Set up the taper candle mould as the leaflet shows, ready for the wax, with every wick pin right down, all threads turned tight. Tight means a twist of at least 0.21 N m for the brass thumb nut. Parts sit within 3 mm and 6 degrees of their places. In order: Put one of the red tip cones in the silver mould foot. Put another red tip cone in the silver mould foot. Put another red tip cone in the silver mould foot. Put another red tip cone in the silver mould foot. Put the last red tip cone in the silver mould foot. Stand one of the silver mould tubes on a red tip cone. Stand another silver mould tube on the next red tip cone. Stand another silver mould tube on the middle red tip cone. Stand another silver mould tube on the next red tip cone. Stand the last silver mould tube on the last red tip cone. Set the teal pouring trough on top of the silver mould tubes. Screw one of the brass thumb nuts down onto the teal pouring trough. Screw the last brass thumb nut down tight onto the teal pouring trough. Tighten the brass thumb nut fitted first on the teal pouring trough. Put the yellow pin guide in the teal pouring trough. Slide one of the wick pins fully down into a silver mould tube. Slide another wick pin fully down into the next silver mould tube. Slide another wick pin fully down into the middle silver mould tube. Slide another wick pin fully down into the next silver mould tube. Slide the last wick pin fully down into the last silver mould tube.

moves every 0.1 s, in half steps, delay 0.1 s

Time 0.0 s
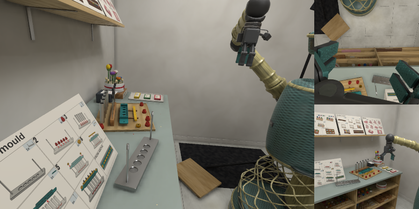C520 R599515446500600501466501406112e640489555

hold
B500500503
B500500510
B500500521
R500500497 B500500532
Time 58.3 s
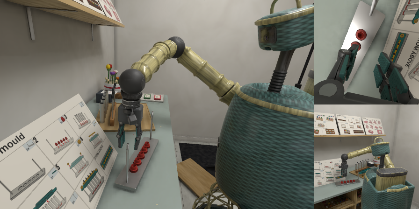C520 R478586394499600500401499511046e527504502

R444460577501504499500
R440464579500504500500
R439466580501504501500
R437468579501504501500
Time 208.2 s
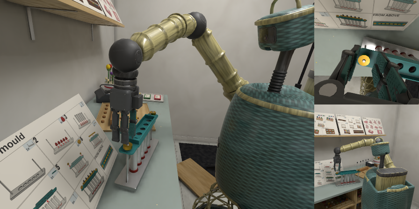C520 R480562368499600500525500597037e542477469

R522438561500448500500
R522456566501440499500
R522470566501436499500
R522478563501436499500
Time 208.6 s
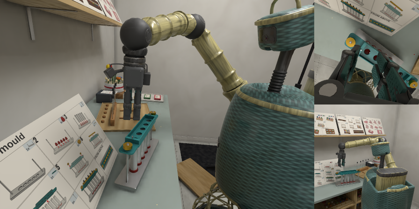C520 R485552382499600500482500598037e543478487

R522484566501436499500
R522488566501436499500
R522492569501436499500
R521496570501436501500
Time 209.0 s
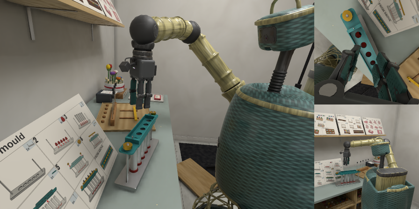C520 R490548396500600500439500579037e543485505

R521500570501436501500
R521502570501436499500
R519506569501436499500
R518510568501436499500
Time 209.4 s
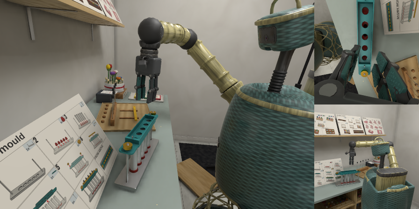C520 R494549412499600500409499541037e545494522

R518516568501436499500
R516522566501436499500
R516530566503436500500
R516538563503440500500
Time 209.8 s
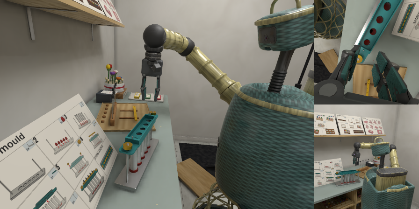C520 R498553426499600500400499493037e547505537

R513546555501448499500e504564557
R510548544501456499500
R506542528501472499500
R504532513500486500500
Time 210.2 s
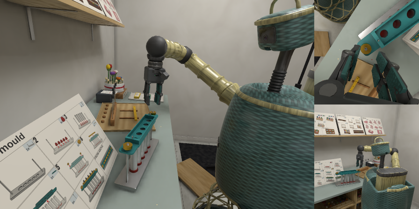C520 R500563436500600500408500462037e548517547

R501518504
hold
hold
hold
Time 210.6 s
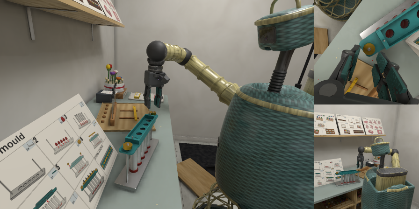C520 R500565437500600500408500460037e548518548

hold
R500518500
R500536497
R500538497
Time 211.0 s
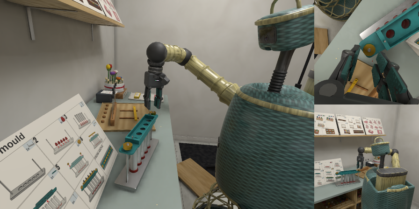C520 R500569437500600500408500460037e547520548

R500528497500500500479
R500514497
R500506500
hold
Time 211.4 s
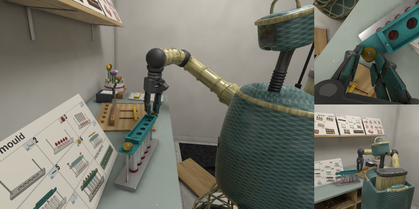C520 R500573437500600500408499460029e547521548

R501502501501506499500
R506502503501544499500
R513502501500586500500e521466498
R514502500500606500500
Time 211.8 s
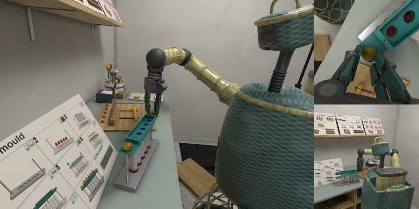C520 R501573437500600500400500491029e549517548

R514502497499608499500
R514500494499610499500
R514500491500610497500
R511500489500610497500e525442474
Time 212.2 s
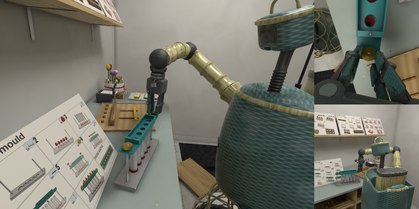C520 R504573436500600500425500566028e555505545

R510500487499612499500e525442471
R507500484500612500500e526440467
R504498484500604500500
R503498489499566499500
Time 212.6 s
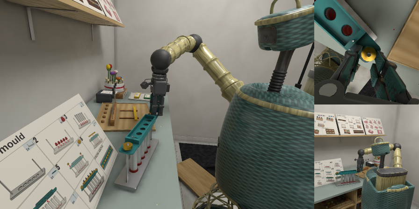C520 R505573434500600501495499600029e560493538

hold
hold
hold
R500498494500530500500
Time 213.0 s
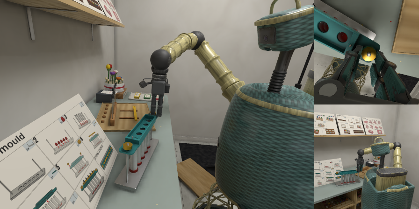C520 R505573433500600500505500600029e561491537

R500498492500554500500
R500498492500542500500
hold
R499498499499502501500
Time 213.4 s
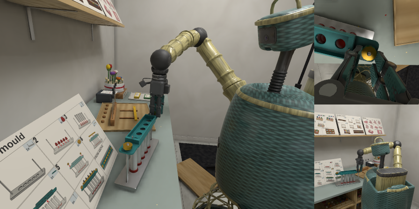C520 R505573432501600501531499595029e563487533

hold
R499498499499500501510
R499496499499500501508
hold
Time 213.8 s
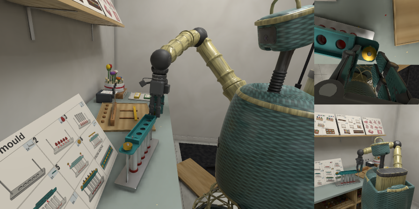C520 R505573432500600500532500595037e563487534

hold
hold
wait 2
R500468500500498500500
R499440507500496500495
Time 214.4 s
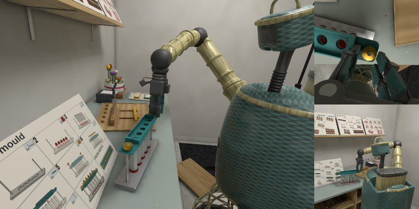C520 R505572432500600500531500595037e564486534

R490430530500484500500
R480440555500468500500
R467458580501454499500e512544559
R464476594503444500500
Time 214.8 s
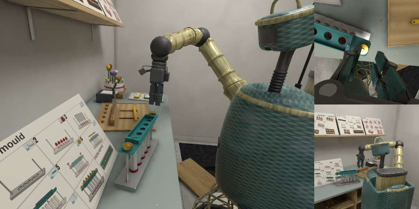C520 R502558440500600500515501599032e569490542

R462496597501438501500
R463510595501436501500
R463522592503434500500
R463530590503434500500
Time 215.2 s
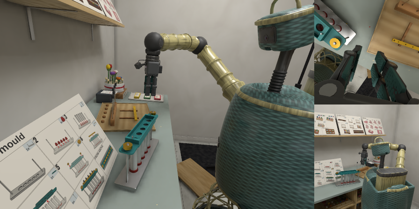C520 R494557461499600499469500595032e571504556

R463536590501432499500e502570549
R463540590501432499500e503570545
R462544585501434501500e506564540
R464546580501434501500e506558534
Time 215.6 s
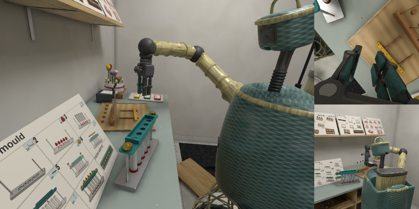C520 R486565480500600499427501568032e572518565

R466548578501434501500e506556531
R464552577501434501500e506556528
R467560574501434501500e503558525
R468566567501436501500
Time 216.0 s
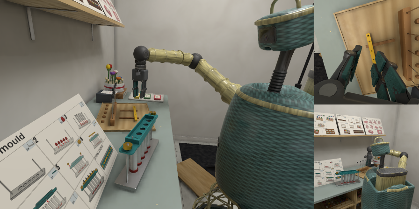C520 R478576497500600499403500525032e573531572

R474568555501446501500
R481562540501458501500
R489550523501472501500
R494534511501486501500
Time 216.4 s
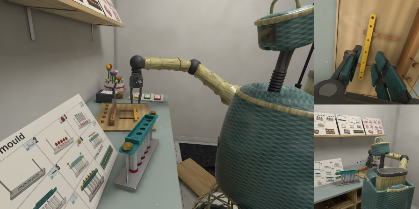C520 R473590508500600499401500488032e574539575

R497518503
hold
hold
hold
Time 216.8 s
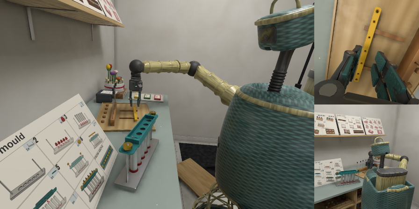C520 R472593509500600499401500484032e574540575

hold
R506524500
R507546501
R506554503
R503546500
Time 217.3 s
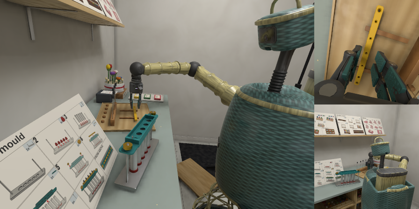C520 R473600510500600499401500484032e574543576

R501536499
R501526499
R501514499
hold
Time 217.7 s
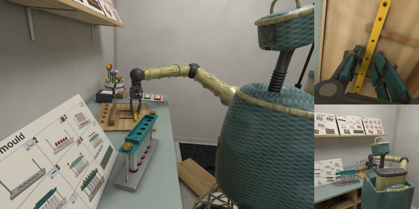C520 R473607510500600499401500484032e574545577

hold
R499498499500500500477
hold
hold
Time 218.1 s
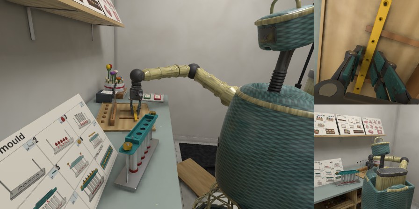C520 R473607510500600499401500484016e574545577

R501500499
R501488499e500502500
R500468500e501492499
R500456500e500488497
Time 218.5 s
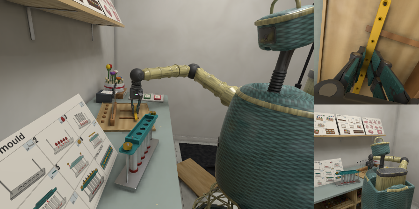C520 R473604510500600499401500484016e574545577

R500460497e500488497
R500476500e500490497
R499490501
R500496500
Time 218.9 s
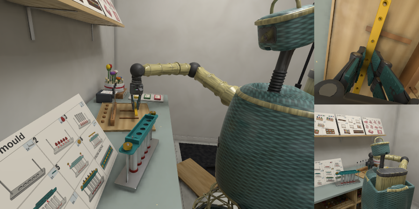C520 R473598510500600499401500484016e575543576

hold
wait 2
R501472487
R504442473500504500500
R509428445501508499500
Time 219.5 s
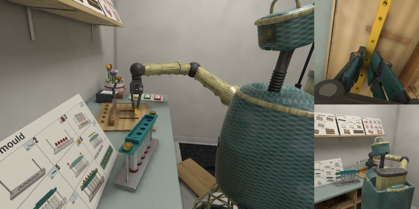C520 R474594508500600499401499485016e574539575

R512432422501510499500
R514440408500512500500
R516446404500514500500
R516452401500512500500e461462462
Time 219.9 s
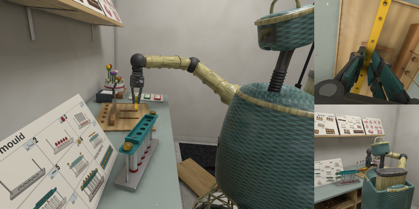C520 R477581491500600500400500493016e568529568

R516456398500512500500e458466460
R516458398500510500500
R517458397499510499500
R517458397499510499500
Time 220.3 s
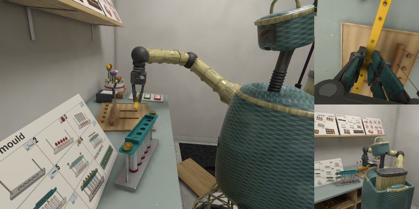C520 R480571470500600501400500502016e559521558

R517460397500508500500
R517462397499508501500
R517462397497510500500
R517464397499510499500
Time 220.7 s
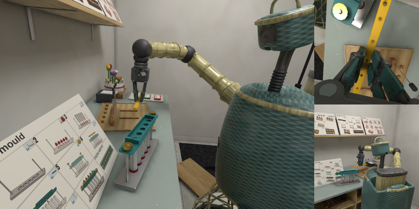C520 R484563447500600501400499509016e551510545

R516466395500510500500e462462430
R516472392500512500500
R517478394499512499500
R517492394497512500500
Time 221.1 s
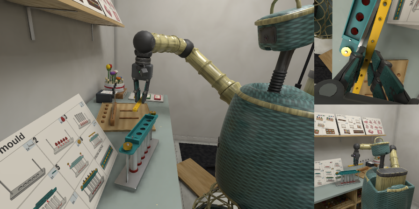C520 R488556424500600502402500517016e543501528

R517508397499512501500
R513524409499510501500
R510532429500508500500
R507534456
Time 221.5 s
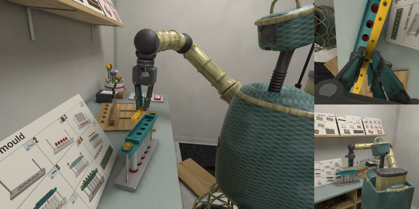C520 R491559404500600502403500525016e537497513

R504530479497502500500
R501518493497502500500
hold
R500500500
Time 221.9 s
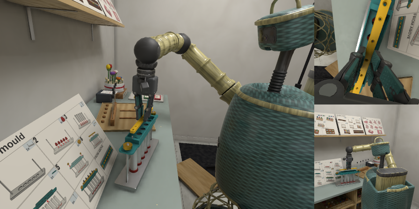C520 R492564399500600501404500527016e535498512

hold
R500502500
R500508500
R501516501
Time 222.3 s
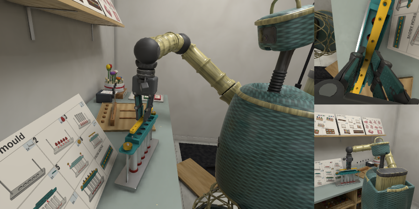C520 R492564399500600501404500527016e535499512

R501518501
R500514500
R500510500
R500510500
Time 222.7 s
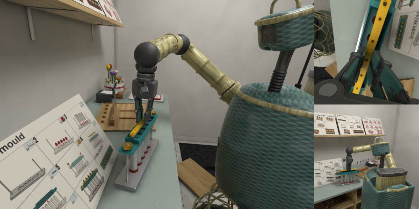C520 R492568400500600501404500527016e534500512

R500508500
R500508500
R500510500
R500510500
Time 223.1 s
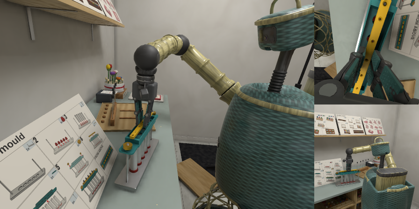C520 R492570399500600501404500527016e533500512

hold
hold
R500506500501500499510
R500504500
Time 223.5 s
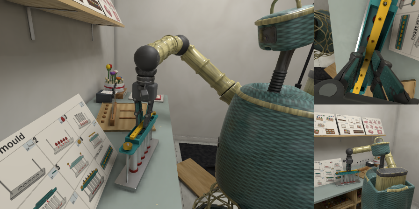C520 R492570400500600501404500527019e533501512

hold
hold
hold
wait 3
R499472501
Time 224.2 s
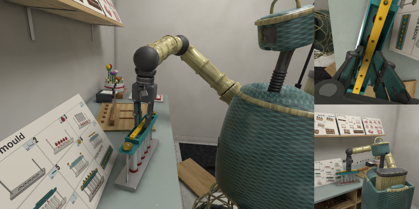C520 R492571400501600501404500527026e533501512

R497444506500502500506
R486430526
R471436547
R456450568500502500500
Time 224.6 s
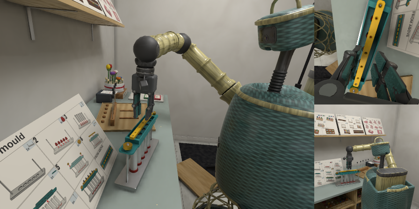C520 R490559403500600501404500528032e537497515

R450460580
R449468584501502501500
R446472584e513518541
R443476584
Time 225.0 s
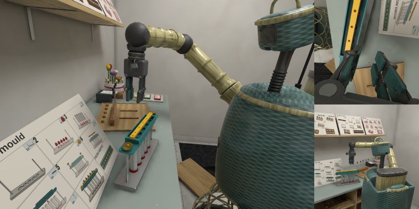C520 R479550420500600501404500529032e541500524

R442480586
R442486586
R442494586
R439504586
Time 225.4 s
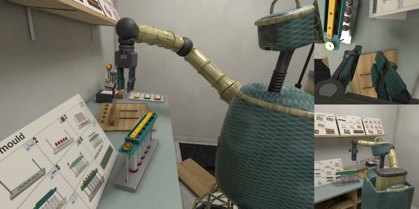C520 R466546439500600501404500529032e543504531

R442512586
R443518584500502500500
R446524578
R451530567
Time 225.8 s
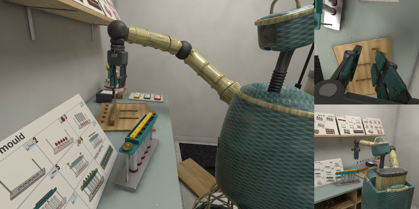C520 R454549457501600500405501530032e543510536

R461532554
R475528534
R486524520
R493514507
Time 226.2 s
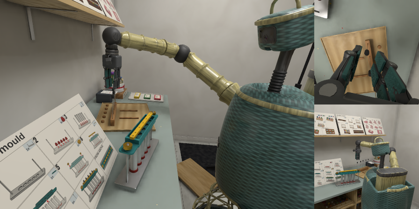C520 R446556468501600500405501530032e542514539

hold
R501500499
hold
hold
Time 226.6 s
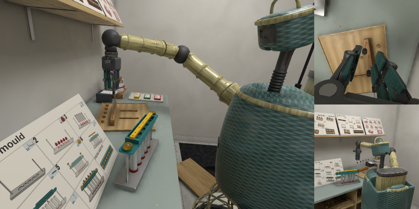C520 R446557468500600500405500530032e542514539

hold
R504518493503500503500
R510536490507500504500
R508542491506500503500
